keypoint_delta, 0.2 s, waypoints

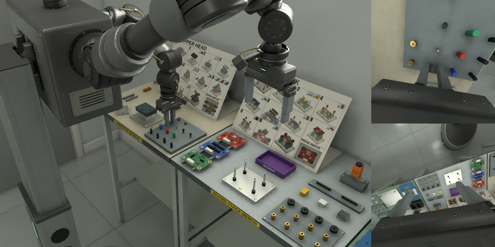R 189 461 780, 0 100 0, -58 0 82, 110. L -82 882 1379, 0 100 0, -74 0 -67, 21. Base. Camera 1774, -1 54 84, 100 1 0

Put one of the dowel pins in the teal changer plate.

L500500501516500514484500486 B500500500
